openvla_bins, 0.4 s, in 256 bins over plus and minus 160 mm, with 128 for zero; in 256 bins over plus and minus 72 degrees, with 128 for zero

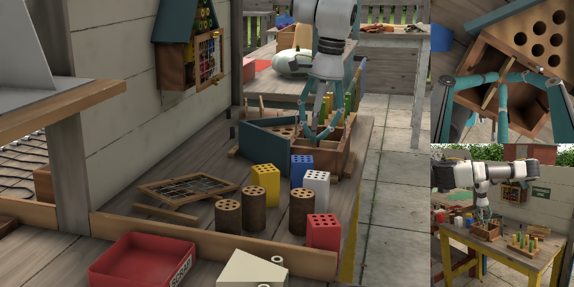R 235 -15 1170, -11 93 35, 33 -30 90, 12, tips 0 -13 199, 9 7 198, -10 7 199. Base. Camera 1310, -2 -94 -34

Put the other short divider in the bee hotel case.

112 76 163 127 148 133 21 128 127 128 129 128 129 127 128 128 128 128 128
